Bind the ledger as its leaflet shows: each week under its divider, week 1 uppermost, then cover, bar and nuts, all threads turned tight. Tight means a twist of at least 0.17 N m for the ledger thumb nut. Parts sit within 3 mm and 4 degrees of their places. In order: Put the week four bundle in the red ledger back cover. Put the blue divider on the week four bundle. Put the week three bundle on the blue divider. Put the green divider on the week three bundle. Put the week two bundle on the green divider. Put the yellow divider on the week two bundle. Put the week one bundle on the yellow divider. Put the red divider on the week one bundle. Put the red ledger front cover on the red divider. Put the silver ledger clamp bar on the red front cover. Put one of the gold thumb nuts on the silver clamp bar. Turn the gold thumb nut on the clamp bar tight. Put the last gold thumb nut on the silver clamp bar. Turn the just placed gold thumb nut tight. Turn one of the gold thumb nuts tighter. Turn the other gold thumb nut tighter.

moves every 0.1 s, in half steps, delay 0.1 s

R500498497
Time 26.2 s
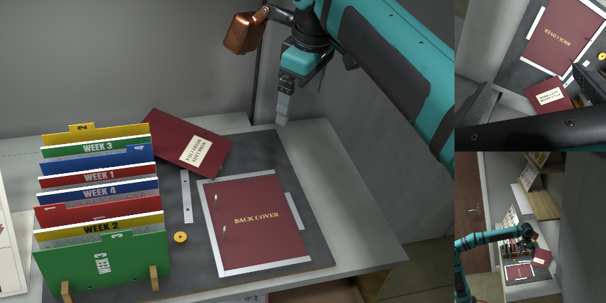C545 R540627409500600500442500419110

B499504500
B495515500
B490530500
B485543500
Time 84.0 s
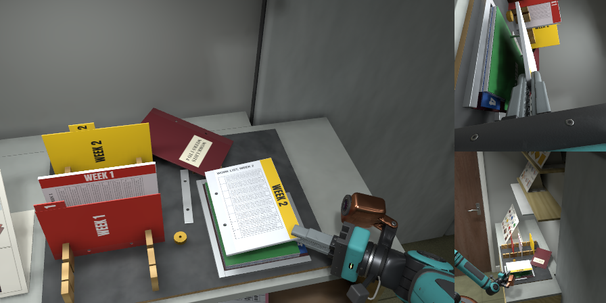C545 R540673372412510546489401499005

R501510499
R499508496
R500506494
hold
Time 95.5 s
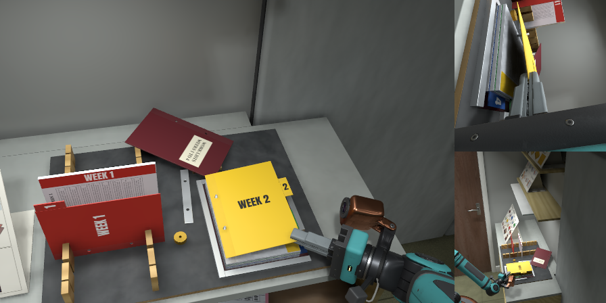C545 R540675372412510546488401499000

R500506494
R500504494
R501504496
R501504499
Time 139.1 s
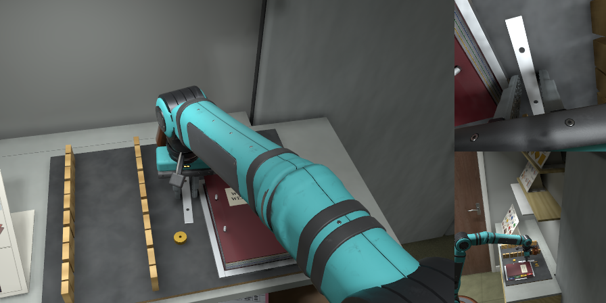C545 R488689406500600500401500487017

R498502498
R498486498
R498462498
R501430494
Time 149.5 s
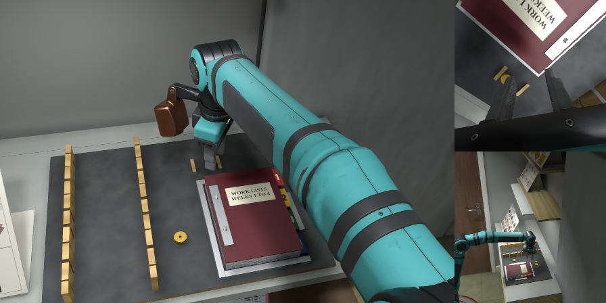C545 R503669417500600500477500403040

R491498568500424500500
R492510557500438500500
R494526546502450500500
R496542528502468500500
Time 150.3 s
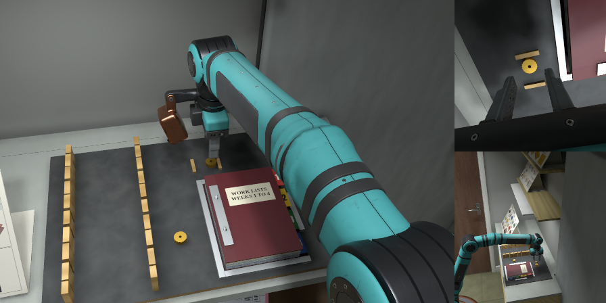C545 R501677429500600500522500403040

hold
hold
R501516496
R501534496
R501548496
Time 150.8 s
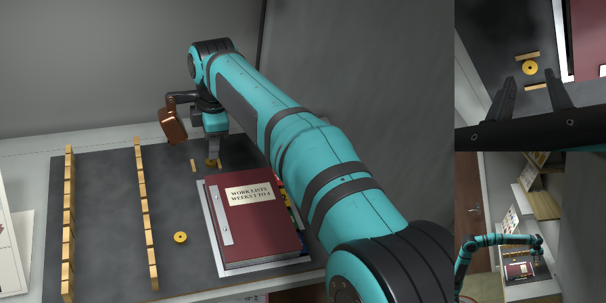C545 R501678429500600500522500403040

R501548496
R500542498
R501536496
R500524498
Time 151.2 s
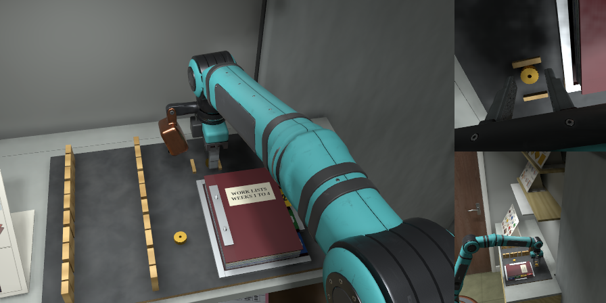C545 R501686429500600500522500403040

hold
hold
hold
hold
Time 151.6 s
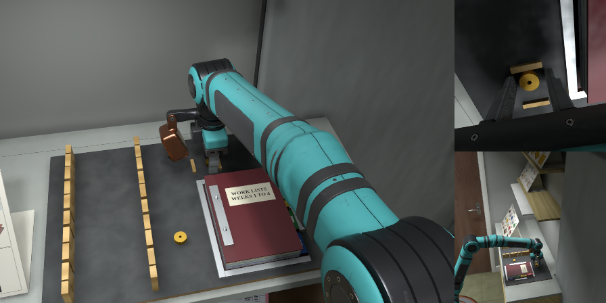C545 R501689429500600500522500403040

R500496498500500500476
hold
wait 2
R500482498
R500454498
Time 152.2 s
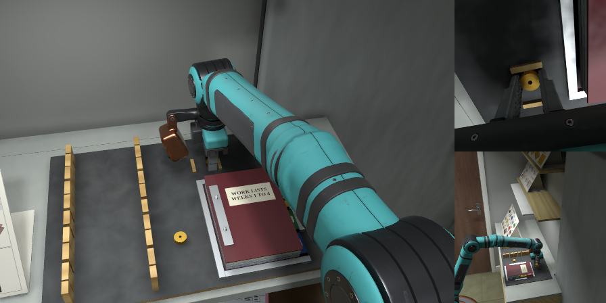C545 R501689429500600500522500403024

R501418494502496500490
R500388490502490500500
R503390478500474500500
R503418464500456500500
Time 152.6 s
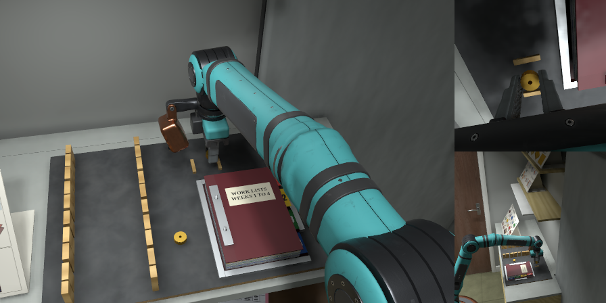C545 R501679429500600500524500403024

R506454450500436500500
R507474437500422500500
R509484427500408500500
R510486420500398500500
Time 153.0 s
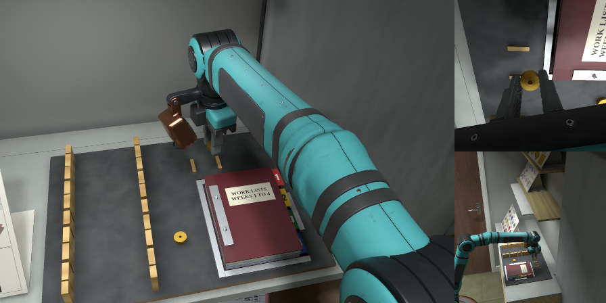C545 R502669422500600500551501414024

R509488416498394499500
R510486418499396499500
R507488424499404498500
R505488432500414500500
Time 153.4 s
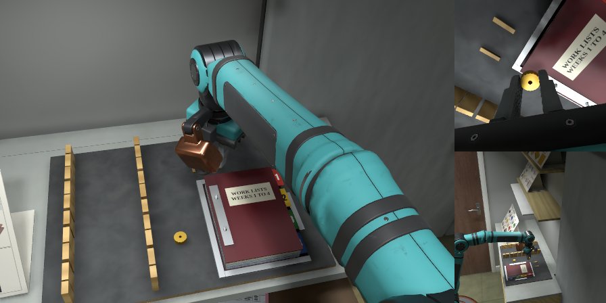C545 R503667409500600500592500460024

R506490440500426500500
R505492450500436500500
R505492459500448500500
R505494468500460500500
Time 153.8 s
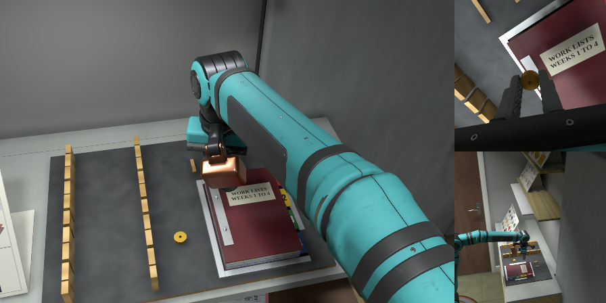C545 R504666401500600500600500496024

R503494476500474500500
hold
R501496492500494500500
hold
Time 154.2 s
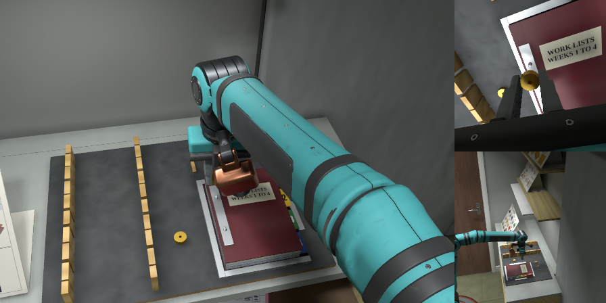C545 R504666396500600500599500514024

hold
hold
R498510500
R498524500
R498536500
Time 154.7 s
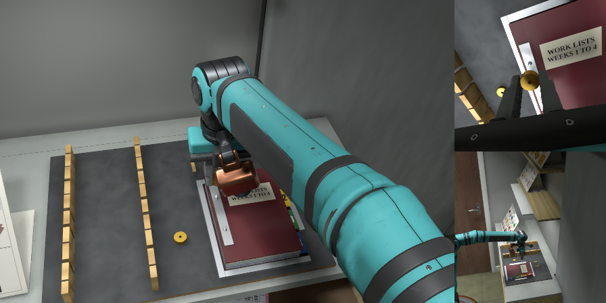C545 R504667396500600500599500515024

R500538498
R500532498
R500526498
R500520498
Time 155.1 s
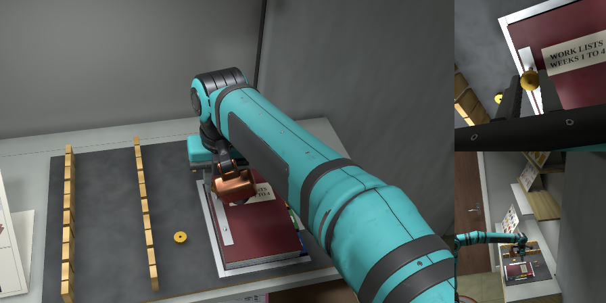C545 R504672397500600500599500515024

R501516496
R501510496
R500508498
R500506498
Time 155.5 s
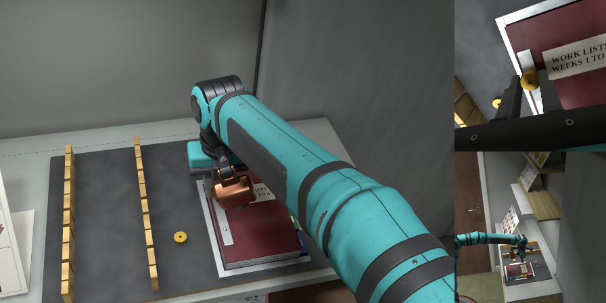C545 R504676397500600500599500515024

R500508498
R500506498
R500506498
hold
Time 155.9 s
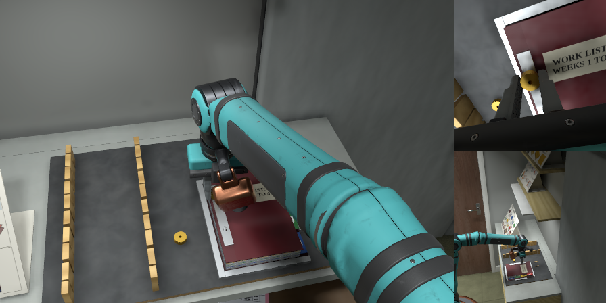C545 R504677397500600500599500515024

hold
hold
R500498498500546500500
R500498498500592500500
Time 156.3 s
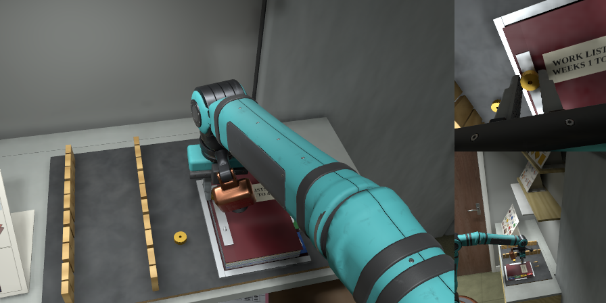C545 R504678397500600500599500515024

R500498498500632500500
R500498498500646500500
R500498498500652500500
R499498498500654500500
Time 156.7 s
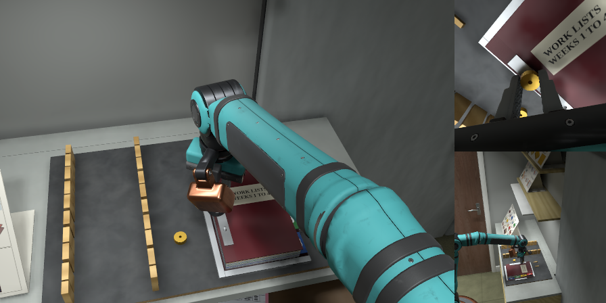C545 R504678397500600500592500460024

R500498497500654500500
R500498497500654500500
R501498498500652500500
R501498498500652500500
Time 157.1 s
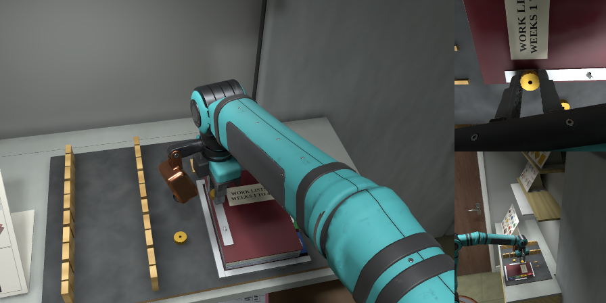C545 R504678397500600500531500405024

R500498498500654500500
R502498498500654500500
R501498497500654500500
R501498497500654500500
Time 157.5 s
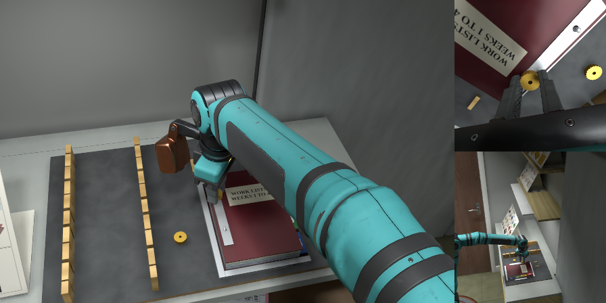C545 R504678397500600500451500413024

R501498499500654500500
R501498498500654500500
R502498496500652500500
R501498496500652500500
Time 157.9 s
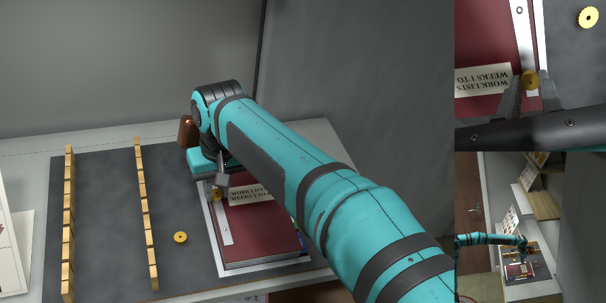C545 R504678397500600500402500479024

R502498496500652500500
R501498496500654500500
R501498497500654500500
R500498497500654500500
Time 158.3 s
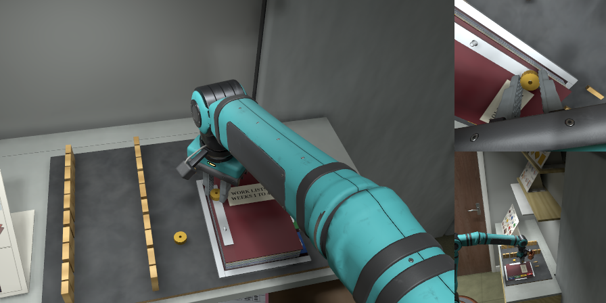C545 R504678397500600500418500558024

R501498496500654500500
R500498496500654500500
R501498496500654500500
R500498496500652500500
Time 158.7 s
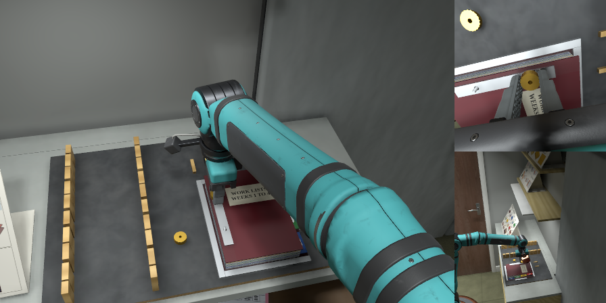C545 R504678397500600500489500599024

R500498496500652500500
R501498496500646500500
R501498497500608500500
R500498497500562500500
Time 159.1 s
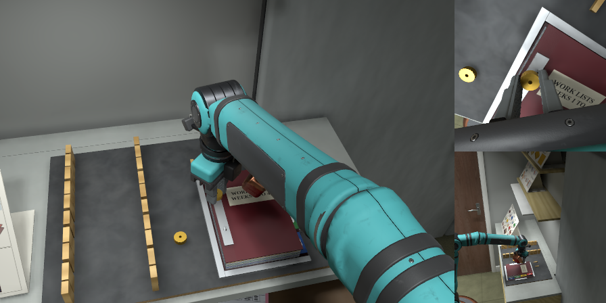C545 R504678397500600500565500576024

hold
hold
hold
hold
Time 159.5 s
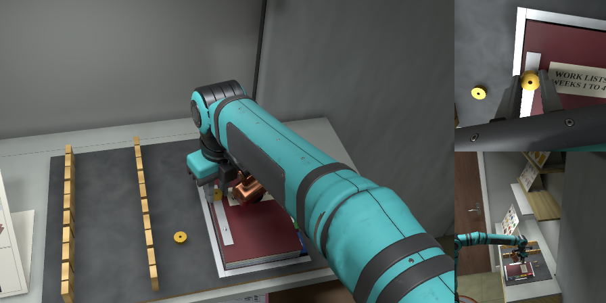C545 R504678397500600500583500555024

R499498497500500500510
hold
hold
hold
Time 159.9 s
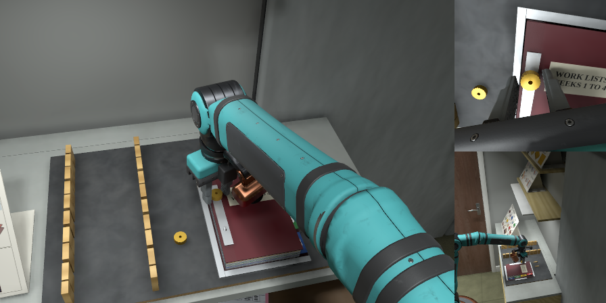C545 R504678397500600500583500555034

R502498497500476500500
R502498497500434500500
R502498497500392500500
R501496498500366500500
R500496497500356500500
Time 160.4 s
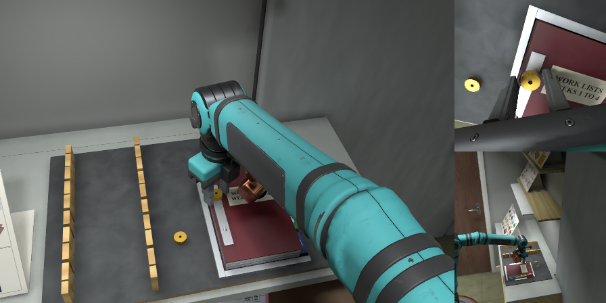C545 R504678397500600500559500581034

R501496497500354500500
R501498497500352500500
R500498498502352500500
R500498500502352500500
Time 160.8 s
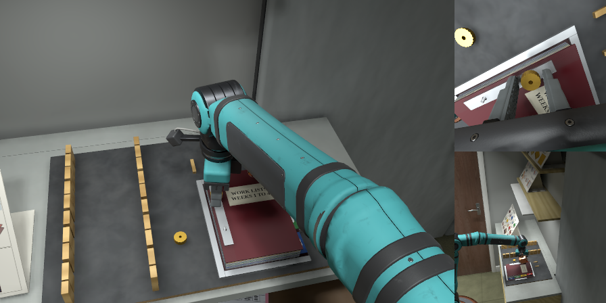C545 R504678397500600499493501600034

R501496498502352501500
R501496498500352500500
R501496498500352500500
R500498497500352500500
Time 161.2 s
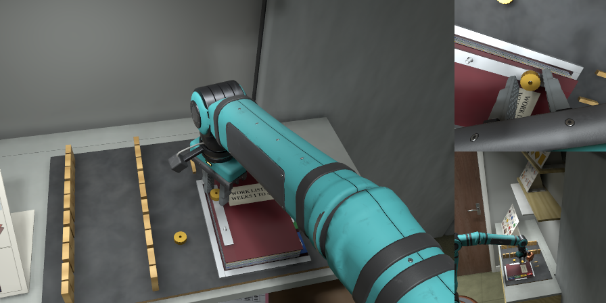C545 R504678397500600500417500556034

R499498498500352500500
R499498498500352500500
R500496498500352502500
R500496498500354502500
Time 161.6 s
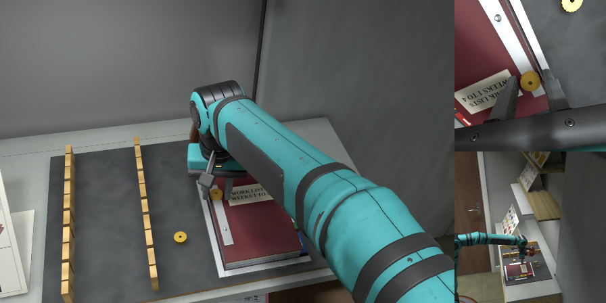C545 R504678397501600500401501489034

R501496498499354502500
R499496497500354500500
R500498497500352500500
R500498497500352500500
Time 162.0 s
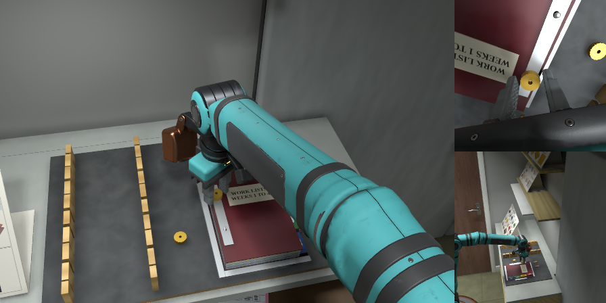C545 R504678397500600500439500421034

R501498497500352500500
R501496498500352500500
R500496498500352500500
R500496498500352500500
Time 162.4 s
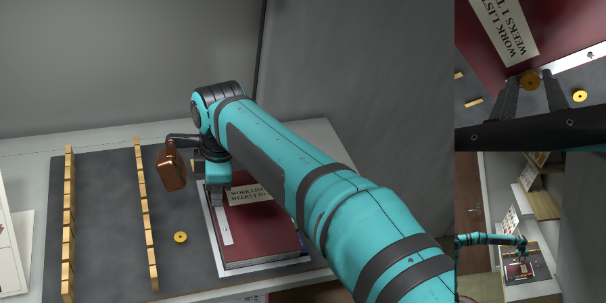C545 R504678397500600500525500403034

R499498497500352500500
R500498496500352500500
R501498496500366500500
R500496497500406500500
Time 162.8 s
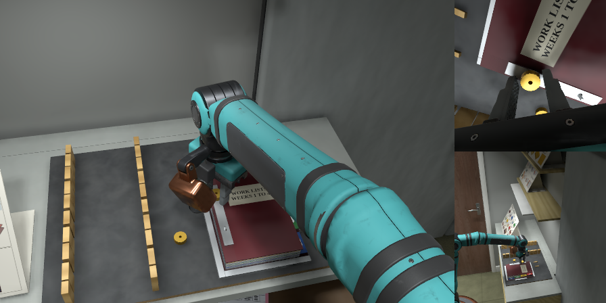C545 R504678397500600500582500443034

hold
hold
hold
hold
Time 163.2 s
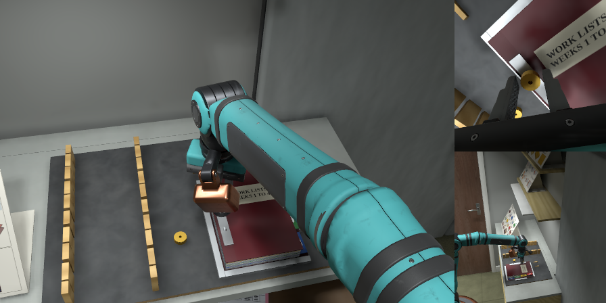C545 R504678397499600500598500480034

R502498498500500500482
hold
hold
hold
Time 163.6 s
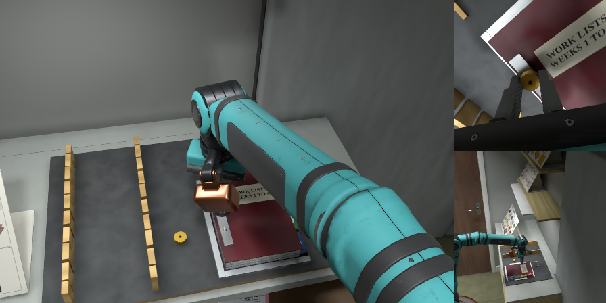C545 R504678397500600500598500480024

R500498498500502500500
R500498498500532500500
R500498498500576500500
R500498498500616500500
R501498497500636500500
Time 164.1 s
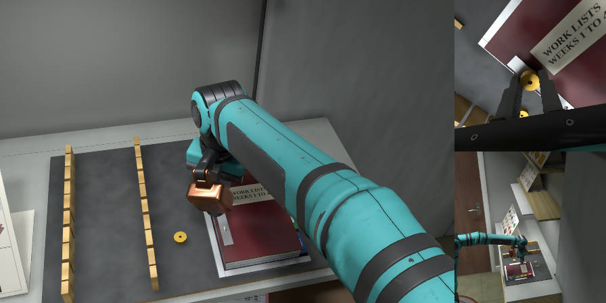C545 R504678397500600500592500460024

R501498497500644500500
R502498499500646500500
R501498498500648500500
R501498498500648500500
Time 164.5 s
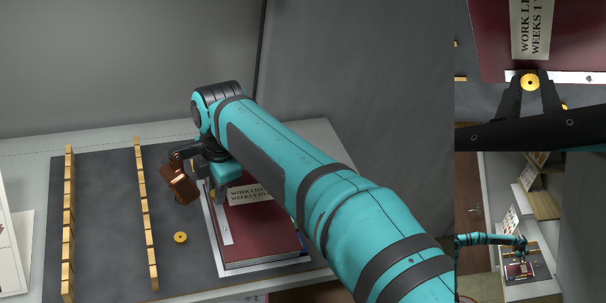C545 R504678397500600500537500407024

R501498498500648500500
R502498498500648500500
R502498498500648500500
R501498497500648500500
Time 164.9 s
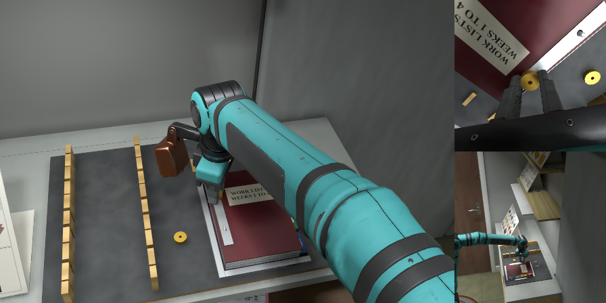C545 R504678397500600500458500409024

R501498497500648500500
R503498497500648500500
R502498497500648500500
R502498496500648500500
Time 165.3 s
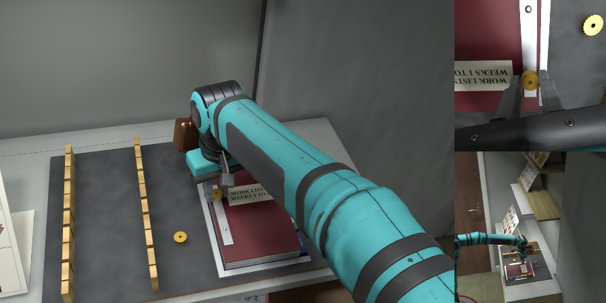C545 R504678397500600500403500477024

R503498497500648500500
R502498496500648500500
R501498496500648500500
R501498497500648500500
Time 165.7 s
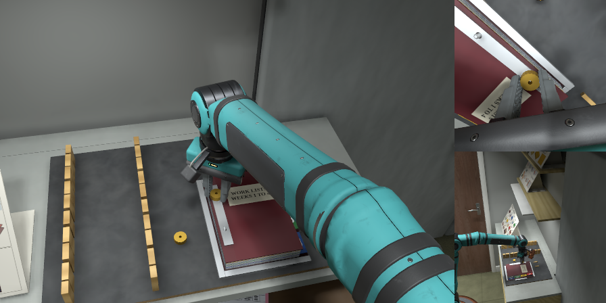C545 R504678397500600500411500545024

R502498496500646500500
R501498496500646500500
R501498496500648500500
R502498496500648500500
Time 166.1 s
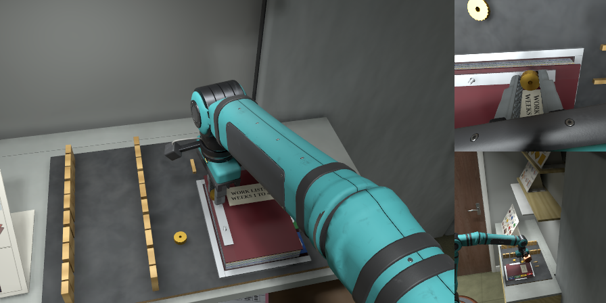C545 R504678397500600500470500596024

R501498496500648500500
R500498496500648500500
R499498496500648500500
R500498496500628500500
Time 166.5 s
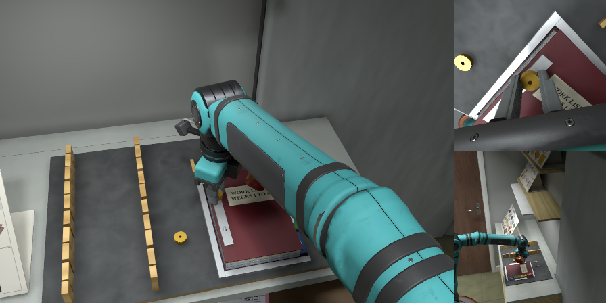C545 R504678397500600500549500587024

R500498497500586500500
hold
hold
hold
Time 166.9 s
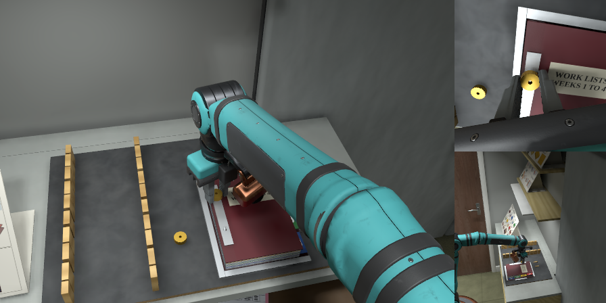C545 R504678397500600500583500556024

hold
R499498497500500500510
hold
hold
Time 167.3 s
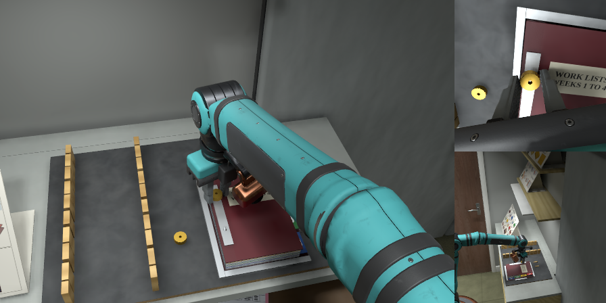C545 R504678397500600500583500555034

hold
R501496498500494500500
R502496497502460501500
R502496497502416501500
R502498497500378500500
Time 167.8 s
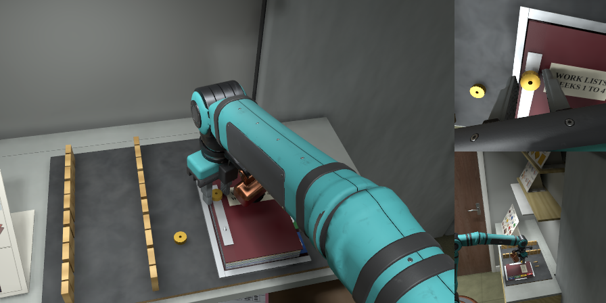C545 R504678397500600500578500563034

R501498499501360499500
R500498500502354499500
R499496498502352499500
R500496498500352500500
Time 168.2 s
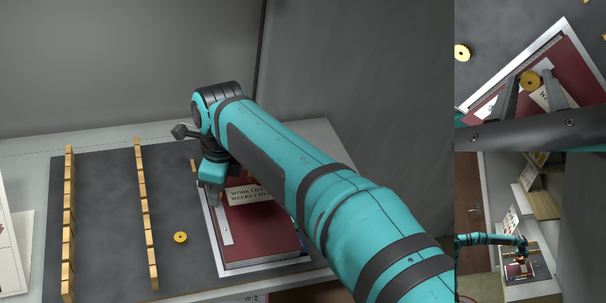C545 R504678397500600500515500599034

R500496498500352500500
R500498498500354500500
R501498498500354500500
R502498497500352500500
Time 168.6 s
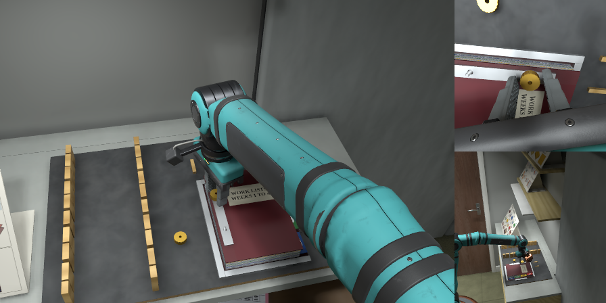C545 R504678397500600500439500579034

R501496499500352500500
R500496497501352502500
R499496498501352502500
R500498498500352502500
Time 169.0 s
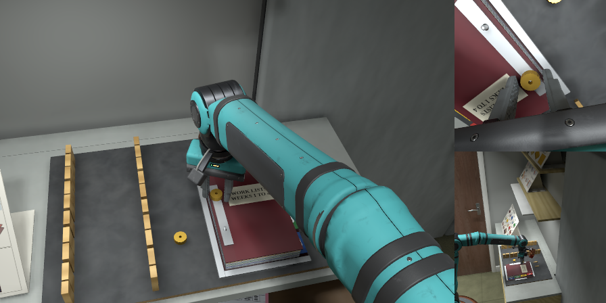C545 R504678397500600500401500511034

R500498498500352500500
R500498498500352500500
R501496498500352500500
R499496497500354500500
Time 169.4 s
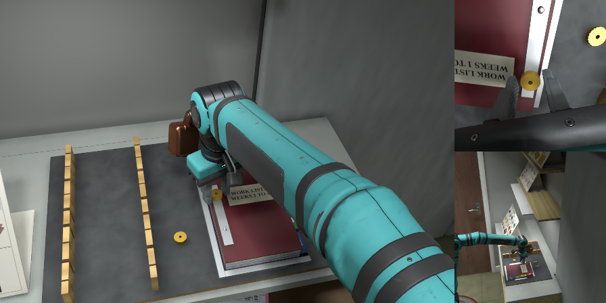C545 R504678397500600500423500436034

R500496497500354500500
R501498497500354500500
R501498497500352500500
R500498498500352500500
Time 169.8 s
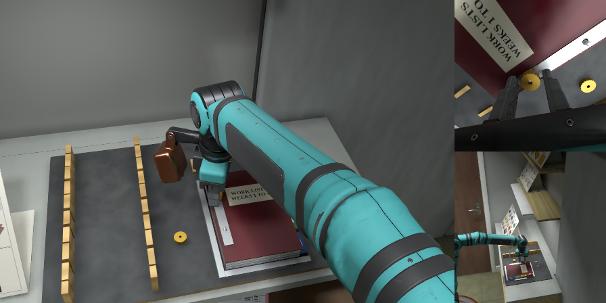C545 R504678397500600500493500400034

R500496496500352500500
R499496496500352500500
R500496496500352500500
R500498497500352500500
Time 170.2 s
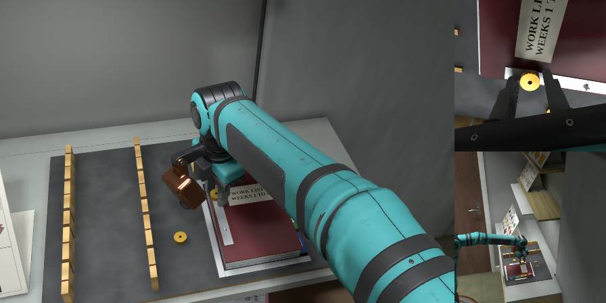C545 R504678397500600501567500426034

R501498499499380499500
R502498499499424498500
hold
hold
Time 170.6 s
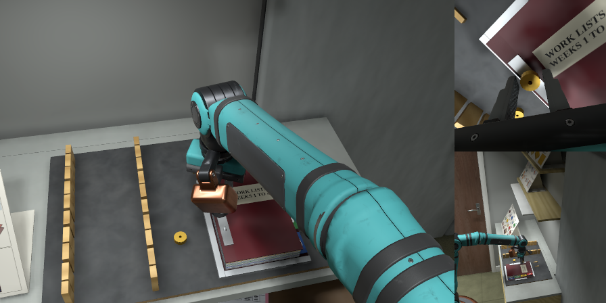C545 R504678397500600500598500478034

hold
hold
R499496496500500500482
hold
hold
